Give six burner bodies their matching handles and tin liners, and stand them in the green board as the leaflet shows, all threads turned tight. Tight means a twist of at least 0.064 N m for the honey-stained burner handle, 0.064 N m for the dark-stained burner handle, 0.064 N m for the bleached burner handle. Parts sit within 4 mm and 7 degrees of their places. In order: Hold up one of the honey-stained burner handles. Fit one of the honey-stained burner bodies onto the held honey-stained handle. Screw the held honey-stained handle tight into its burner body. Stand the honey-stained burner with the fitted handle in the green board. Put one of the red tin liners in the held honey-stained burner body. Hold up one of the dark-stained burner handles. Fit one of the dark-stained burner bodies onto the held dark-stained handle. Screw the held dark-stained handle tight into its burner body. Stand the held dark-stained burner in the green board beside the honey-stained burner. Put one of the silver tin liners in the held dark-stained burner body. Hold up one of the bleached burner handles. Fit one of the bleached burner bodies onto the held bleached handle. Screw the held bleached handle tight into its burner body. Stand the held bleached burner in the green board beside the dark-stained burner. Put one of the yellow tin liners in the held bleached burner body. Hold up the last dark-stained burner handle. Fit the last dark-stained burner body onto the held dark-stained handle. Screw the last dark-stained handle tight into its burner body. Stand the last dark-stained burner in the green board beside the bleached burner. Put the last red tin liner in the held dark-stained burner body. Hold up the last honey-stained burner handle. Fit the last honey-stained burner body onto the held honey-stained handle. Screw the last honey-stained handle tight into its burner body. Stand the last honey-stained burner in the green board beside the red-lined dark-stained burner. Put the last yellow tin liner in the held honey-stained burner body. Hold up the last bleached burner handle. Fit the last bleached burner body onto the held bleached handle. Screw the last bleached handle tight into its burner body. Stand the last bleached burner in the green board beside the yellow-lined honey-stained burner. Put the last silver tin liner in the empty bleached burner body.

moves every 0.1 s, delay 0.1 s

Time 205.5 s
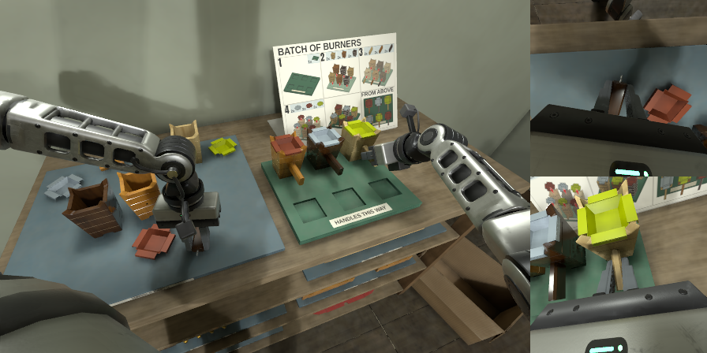C545 R574610378476570568595501532013e578562270 L468620313501599485400500495024e404534309 E526545

hold
R500501500
hold
hold
R500501500499500500523
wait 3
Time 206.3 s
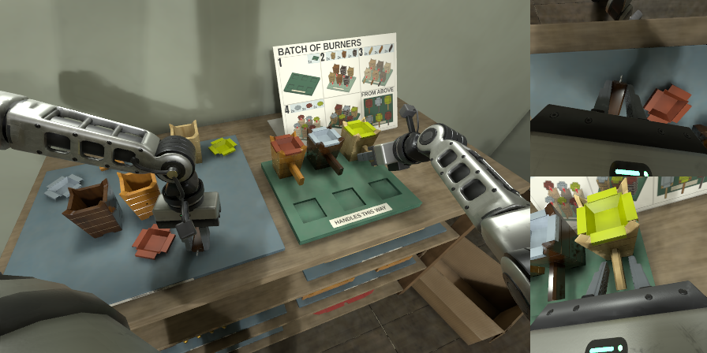C545 R574611378476570567595502532036e577562270 L468620313501599485400500495024e404534309 E526545

R501491498502499500500 L500492500
R502477494504497499500 L500478500
R502467489505496498500 L500467500
R498463484511493496500 L500461499
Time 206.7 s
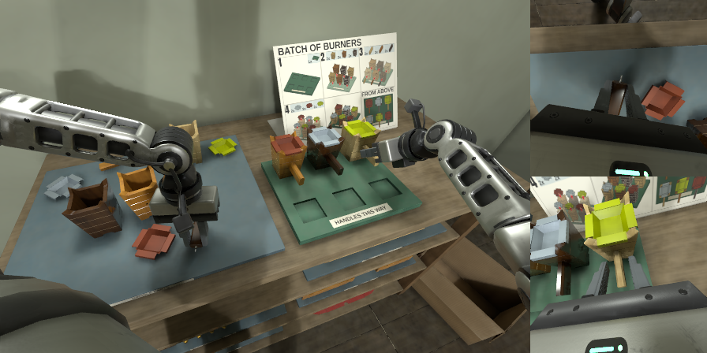C545 R574602375475567570593498536036e584566265 L468612314501599485400500494024e401533307 E526545

R494465479517489494500 L500459500
R491466475521486492500 L501456501499502500500
R485466467526483488500 L508451503499515500500
R479467458531481483500 L515446506500531500500e517479516
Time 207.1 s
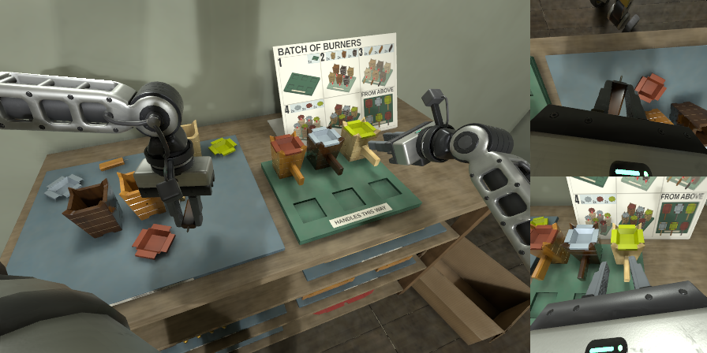C545 R571589367469552580586479547036e592574254 L469596314501599484400501498024e399531304 E526545

R475469451534479478500 L526446510500543501500
R472471447535479474500 L535450513500550501500
R471474446535482471500 L541457516500554500500
R471475446535485469500 L543462517500554500500
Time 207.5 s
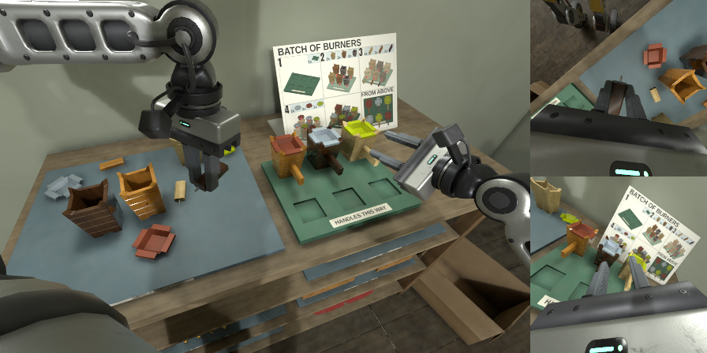C545 R559575342456520587550424542036e605583228 L483571319490599489426500567024e417518317 E526545

R471475446532489469500 L543465517500554500500e551477519
R472476447529493471500 L544468516500554499500e549478513
R474479459524496476500 L546471517500554499500
R477484474517498483500 L549475517500554500500e549485506
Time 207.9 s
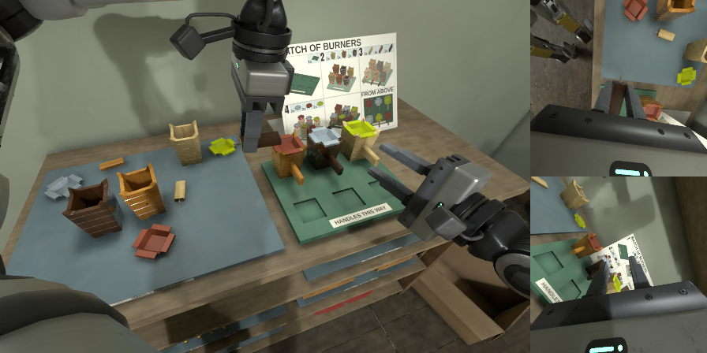C545 R549566323451505587512402512036e608583215 L499559326485599497486501599024e433511323 E526545

R486490488509499491500 L554482518500554500500e551484502
R495496496504499497500 L559489517501553499500e551488499
L557503512501549499500
R500501500500500500500 L551518505500543499500
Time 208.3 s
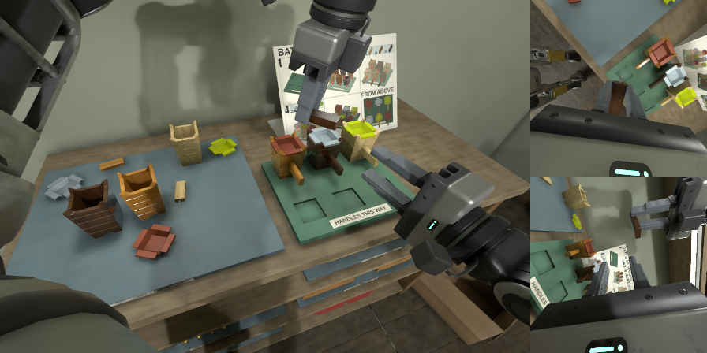C545 R544563318450500586500400500036e607586211 L523552332487599509560501580024e455505324 E526545

L535527499500531499500
R500500500 L519530494501518499500
L507521494501508499500
L502509497
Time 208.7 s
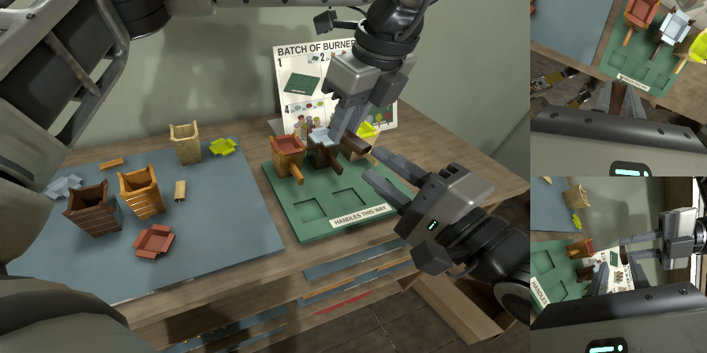C545 R544563318450500586500400500036e607586211 L536563331492599513586500551024e468510325 E526545

hold
L499500500
hold
hold
R495499508500500499492
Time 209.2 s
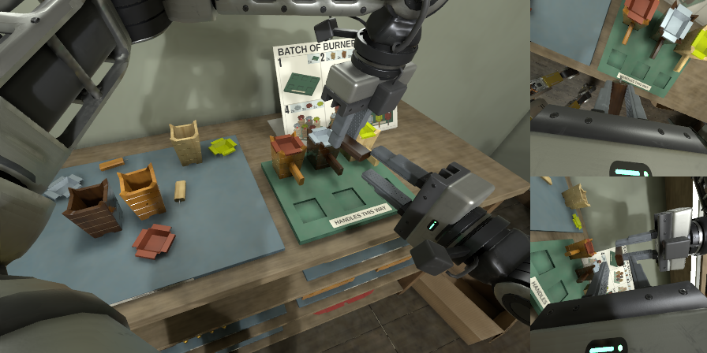C545 R544563318450500586500400500036e607586211 L536564331493599513586500550024e468511325 E526545

R491498516501500499500
R489498519501500499500
R490499517
R492499512
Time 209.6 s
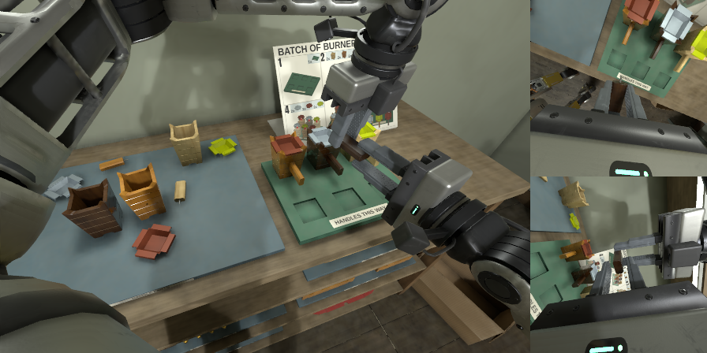C545 R540562324450500586499400499028e604587218 L536564331493599513586500550024e468511325 E526545

R495500508
R498501504
hold
hold
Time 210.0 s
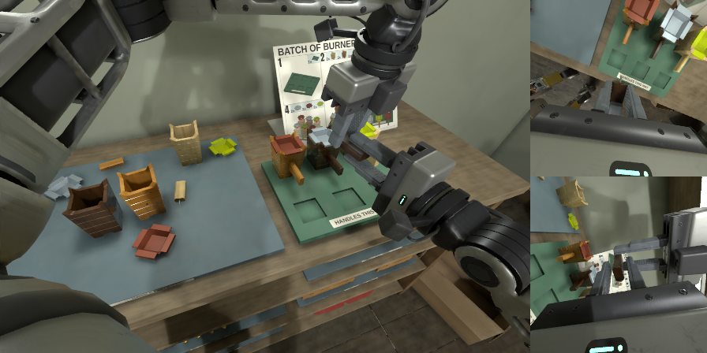C545 R538563327450500586499400500028e601588222 L536564331493599513586500550024e468511325 E526545

R500499500500500500472
hold
hold
hold
hold
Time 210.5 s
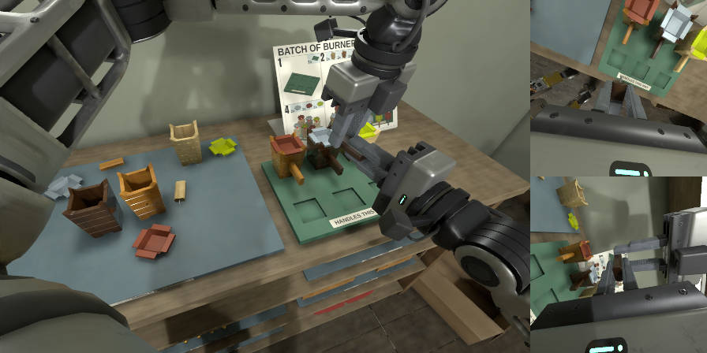C545 R538562327450500586499400500013e601588222 L536563331493599513586500550024e468511325 E526545

hold
L500501500500500500520
hold
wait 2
L500492500
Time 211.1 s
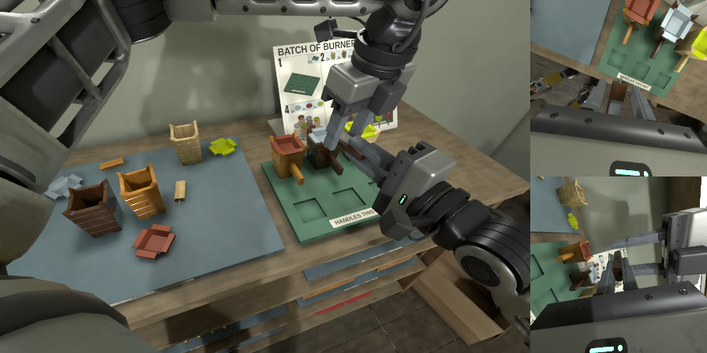C545 R538562327450500586499400500013e601588222 L536564331493599513586500550044e468511325 E526545

L499479499500498500500
L491469499500494499500
L476467499500490499500
R499500500505500492500 L458476501500486499540
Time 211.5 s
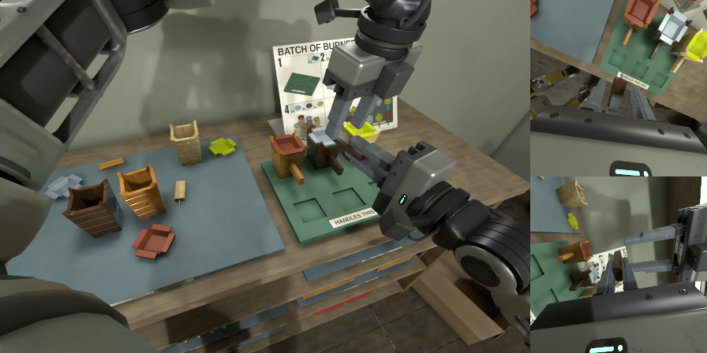C545 R538562327450500586499400500013e601588222 L534556331492599513584499554044e466508324 E526545

R499501500513500478500 L444493502500483498540
R500501500519500467500 L436507502500481498540e437505498
R500501500521500464500 L434515500500480498514e436509493
R500500499521500464500 L436518499500479499500
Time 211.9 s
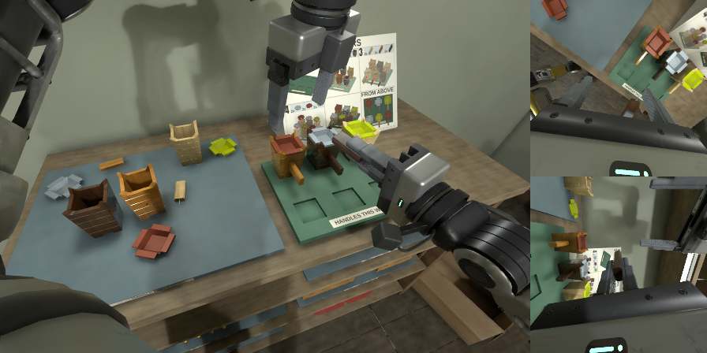C545 R538563327450500587471406483013e605584223 L513552331493599512569497572089e445506324 E526545

R500501499521501464500 L437521499499478498500
R500501499521500464500 L437523499499477498500
R500500500521500464500 L437523498499477498500
R501500500520500464500e508488503 L437523497499478498500
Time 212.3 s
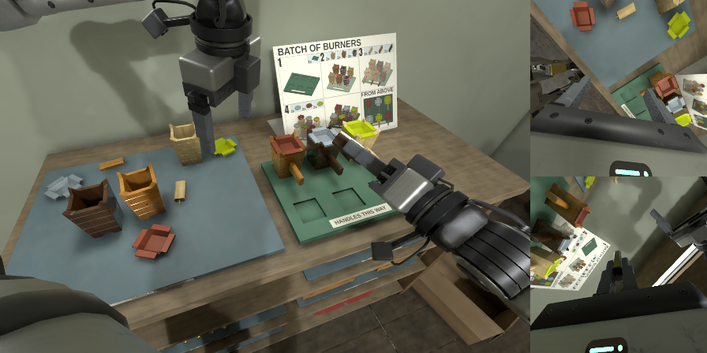C545 R538563327450500587425450457013e611577225 L482561331493599509539495592094e412518314 E526545

R500500500520500464500 L438523498499478498500
R500500499516500472500 L438523498499478498500
R500501500508500487500 L438524498498478498500
R500500500502500497500 L438523497498478497500
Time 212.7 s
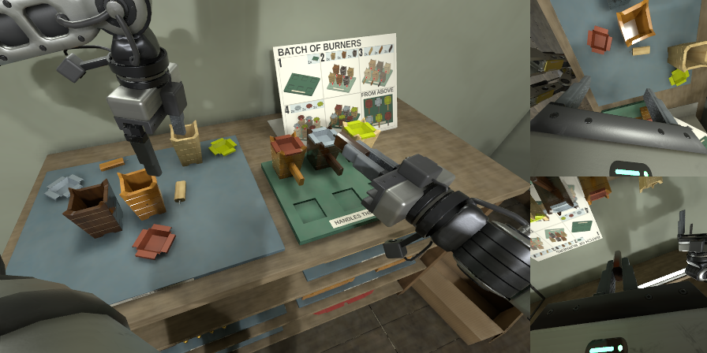C545 R538563327450500587413497450013e613574226 L459570330495600506511495599094e396527300 E526545

L438523498498479497500e474526446
L438523498498481498500e481525449
L439523498499483498500e488520454
L447523498499485499500e492516461
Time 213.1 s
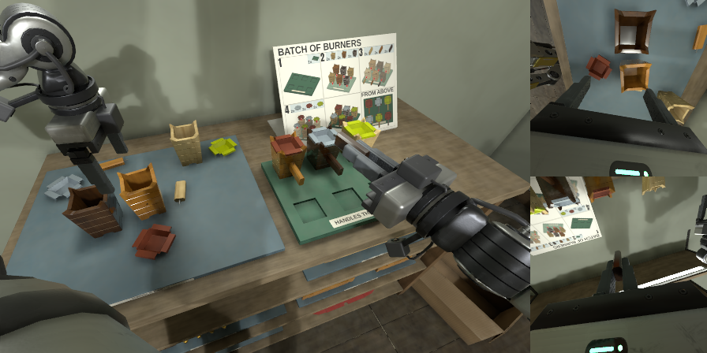C545 R538563327450500587413500450013e613574226 L432580329498600501480498598094e384539277 E526545

L458524498499488499500
L474519500499493500500
L488510500
hold
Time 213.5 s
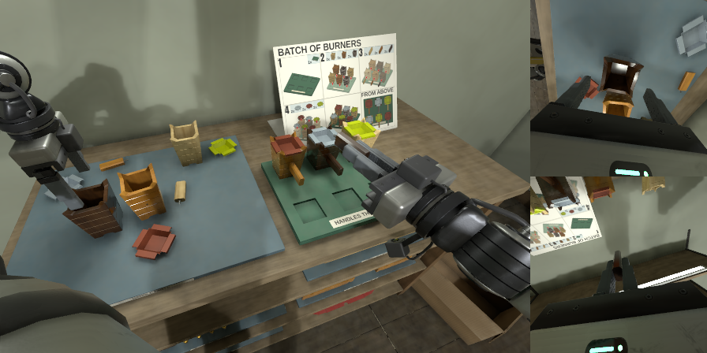C545 R538563327450500587413500450013e613574226 L414590328500600499463501593094e382543264 E526545

hold
hold
L501513500501500500500
L502526499
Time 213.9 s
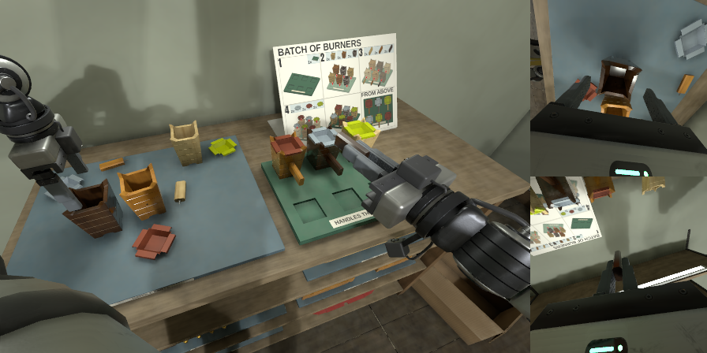C545 R538563327450500587413500450013e613574226 L413591328500600500463500593094e382543264 E526545

L502531498501500499500
L501529499e500502498
L500522500e500503499
L500514501
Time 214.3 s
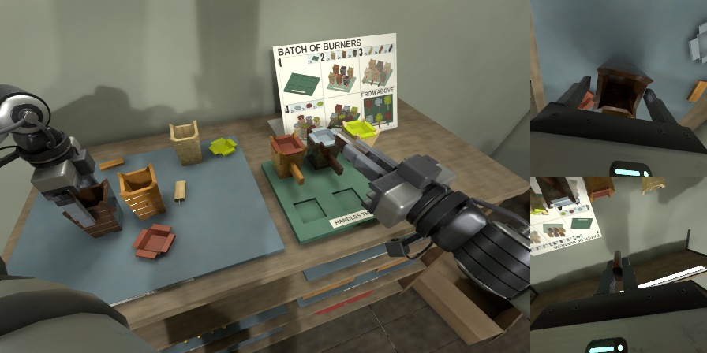C545 R538563327450500587413500450013e613574226 L414604328500600500463500593094e382543263 E526545

R500500500 L500506500
L500502500
hold
L500500500500500500460
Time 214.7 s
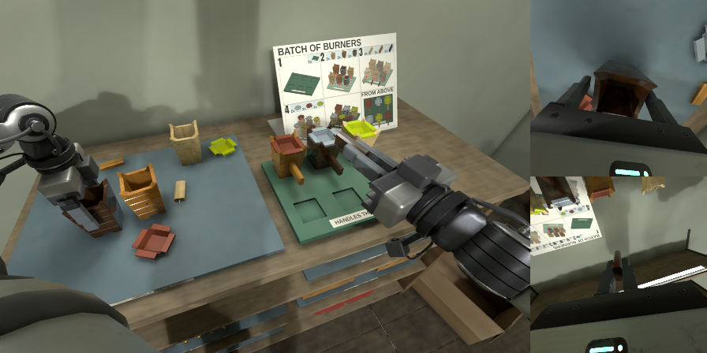C545 R538563327450500587413500450013e613574226 L414606328500600501463500593094e382543263 E526545

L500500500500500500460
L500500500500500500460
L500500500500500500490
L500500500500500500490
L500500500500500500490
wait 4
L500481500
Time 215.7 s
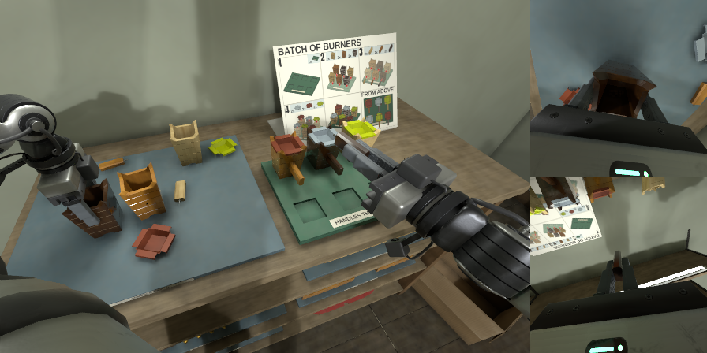C545 R538563327450500587413500450013e613574226 L414606328500600501463500593071e382543263 E526545

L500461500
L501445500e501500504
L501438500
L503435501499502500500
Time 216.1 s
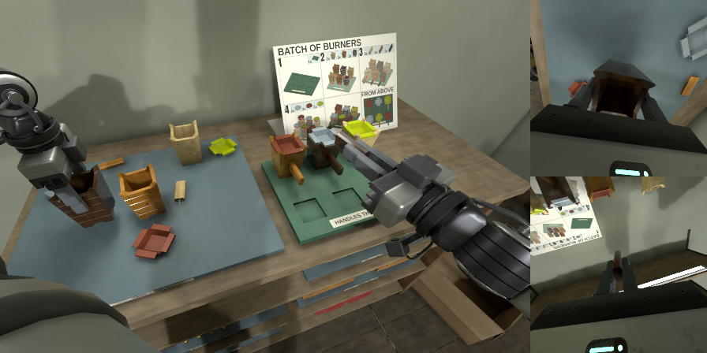C545 R538563327450500587413500450013e613574226 L414592328500600501463499593072e382543263 E526545

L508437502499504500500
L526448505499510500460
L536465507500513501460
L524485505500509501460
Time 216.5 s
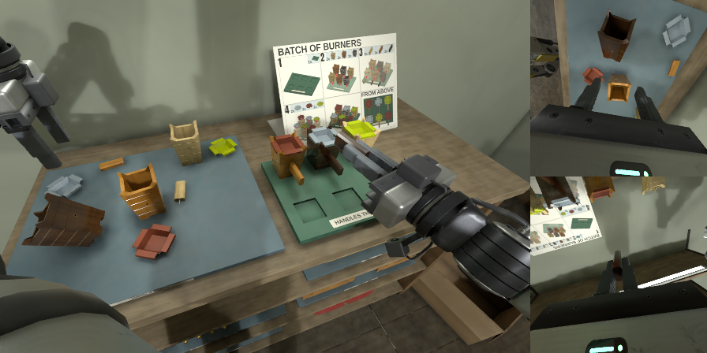C545 R538563327450500587413500450013e613574226 L419566329501600501469500595059e383539272 E526545

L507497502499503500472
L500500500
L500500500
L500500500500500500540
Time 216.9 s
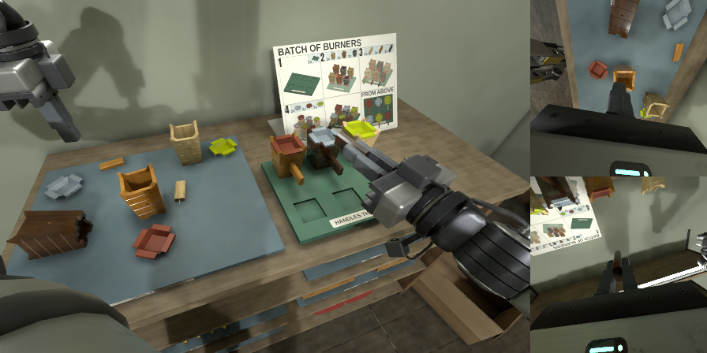C545 R538563327450500587413500450013e613574226 L425562330500600500477500597000e384537278 E526545

L495502498500500498540
L486505495501500495540e495504481
L476514492502500491540e491504463
L468525489503500486540e490501445
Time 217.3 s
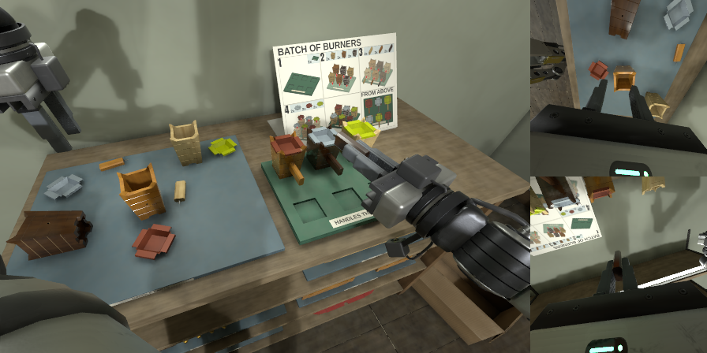C545 R538563327450500587413500450013e613574226 L421564329505600501477500597054e382538270 E526545

L463532487504501483521e494504441
L461534486505501481500
L461536486505500480500
L462536487505500479500
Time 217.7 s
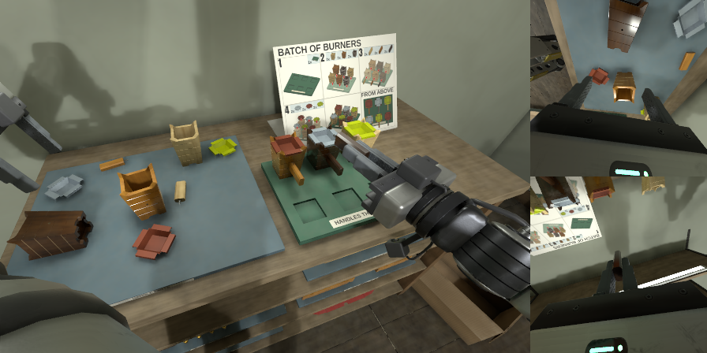C545 R538563327450500587413500450013e613574226 L407576324527596505478501598089e381540252 E526545

L463537487505501479500e505521484
L465539488505501480500e505523494
L471540490504501483500e505521501
L479539492503500486500e504519508
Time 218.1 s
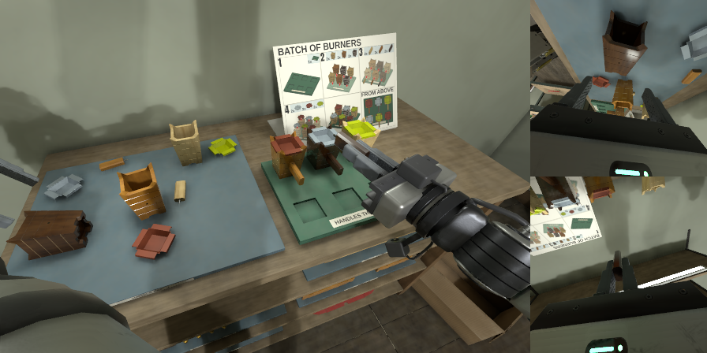C545 R538563327450500587413500450013e613574226 L391591319555582512479500598089e383548244 E526545

L489535495503500490500
L497531498502500494500
L501521500501500497500
L501509500500500499500
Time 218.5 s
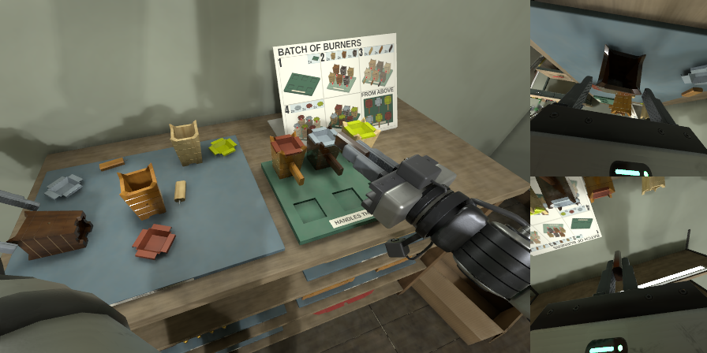C545 R538563327450500587413500450013e613574226 L386607316568571515479500598089e385556247 E526545

hold
hold
L501501500
L508508502
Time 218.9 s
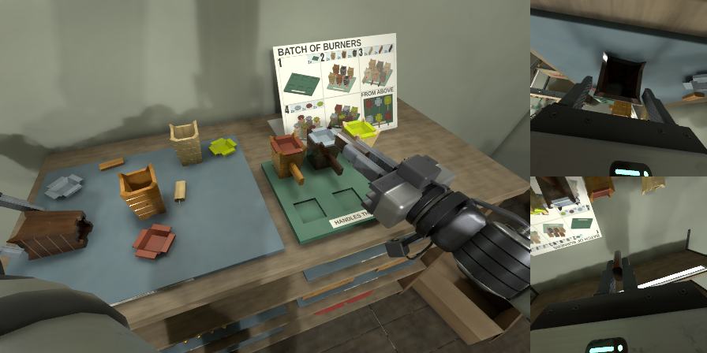C545 R538563327450500587413500450013e613574226 L386609316569571515479500598089e385557247 E526545

L516515503
L517517503
L515515502
L511511502
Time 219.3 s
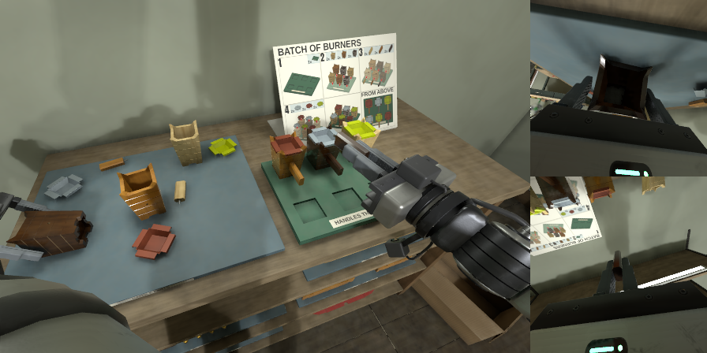C545 R538563327450500587413500450013e613574226 L392615317569571515479500598089e386559247 E526545

L508508502
hold
hold
L500500500
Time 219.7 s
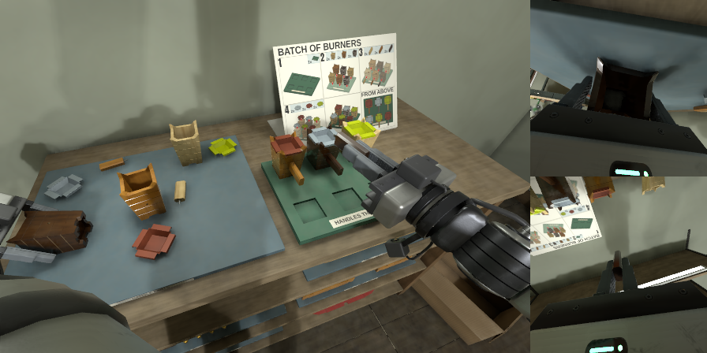C545 R538563327450500587413500450013e613574226 L395618318569571515479500598089e386560246 E526545

L500500500500501500460
L500500500500501500460
L500500500500500500460
hold
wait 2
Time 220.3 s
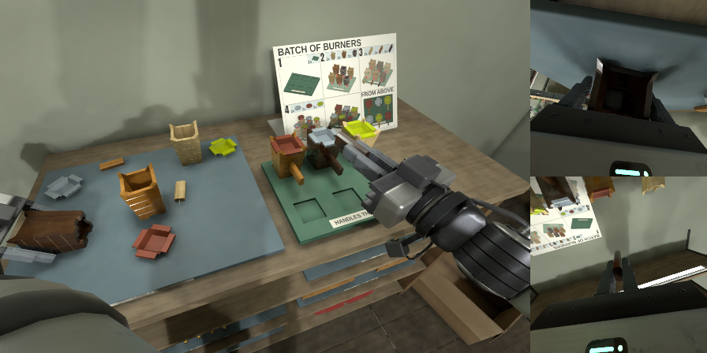C545 R538563327450500587413500450013e613574226 L395618318569571515479500598089e386560247 E526545

L500500500500500500460
L500500500500500500490
L500500500500500500490
L500500500500500500490
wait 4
L499489500497499502500e499496497
L498480499493496506500
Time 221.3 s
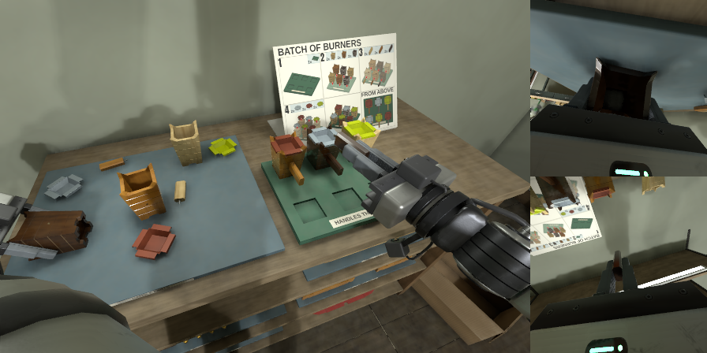C545 R538563327450500587413500450013e613574226 L395618318569571514479500598072e386560246 E526545

L496481499484490516500
L492487498475485527500e489463504
L490490497472483533500e489460516
L488490496473483536500e492466524
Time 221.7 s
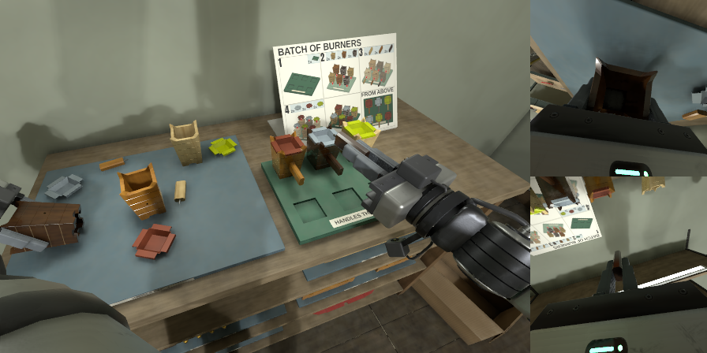C545 R538563327450500587413500450013e613574226 L392610317544590501461518590072e382546248 E526545

L487489496475485538500e495472533
L487488496476487540500e498475542
L486486496477489541500e503481550
L486486496479492541500e507488550
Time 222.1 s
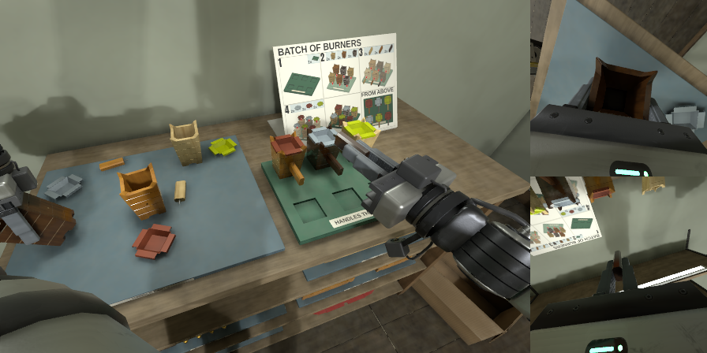C545 R538562327450500587413500450013e613573226 L387605315491595470433516572072e381535265 E526545

L489495498485495532500
L492507499490498521500
L496508499495499510500
L499503499
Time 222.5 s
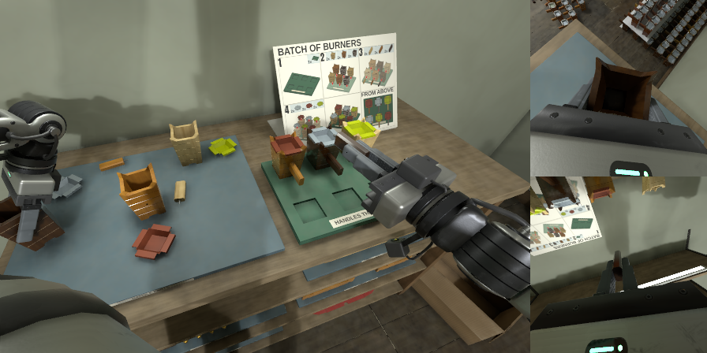C545 R538563327450500587413500450013e613574226 L382605314459577452425501566072e384534278 E526545

hold
hold
L501505501500500499500
L501509501500500498500
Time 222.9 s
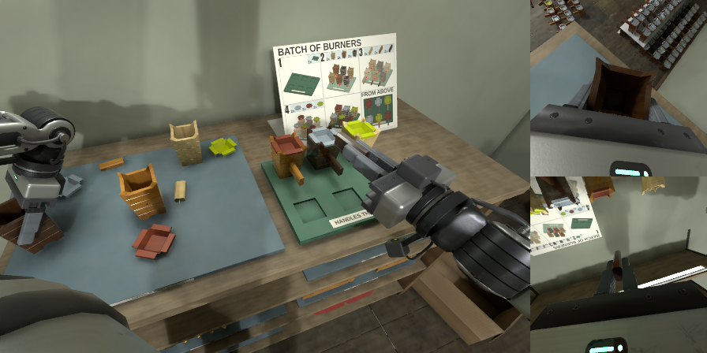C545 R538563327450500587413500450013e613574226 L382605314457576451425500566072e384534279 E526545

L500509500
L500506500
L500503500
hold
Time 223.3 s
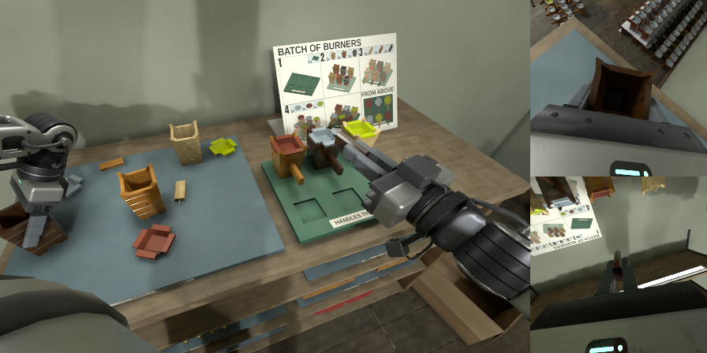C545 R538563327450500587413500450013e613574226 L382609314458576451425501566072e385534280 E526545

hold
L500501500500500500524
hold
hold
